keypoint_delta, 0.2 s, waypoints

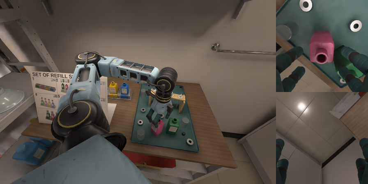R 504 254 41, 0 100 0, -58 0 82, 112, tips 19 -66 131, 19 66 131, -19 66 131, -19 -66 131. L 100 433 279, 2 100 -3, 77 0 64, 57, tips 19 36 130, 19 -37 131, -19 -36 131, -19 36 131. Base. Head 55 43. Camera 562, 0 68 73, 100 0 0

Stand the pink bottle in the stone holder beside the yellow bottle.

R500500500i500500500m500500500r500500500 L503517495498500510490501505t500500500i500500500m500500500r500501500 B500500500
